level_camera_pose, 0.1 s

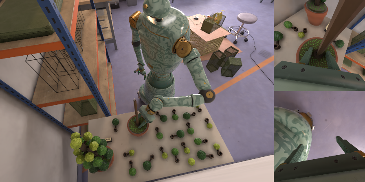R -7 1374 1145, 1 100 -1, -64 1 77, 110. L -36 891 334, -62 69 -37, -51 0 86, 46. Base. Camera 1715, -4 83 55, 100 5 0
R498844536501600499436501577110 L491723333438569463449500586046 B500500500

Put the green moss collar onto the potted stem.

L494719335438569463449500586046
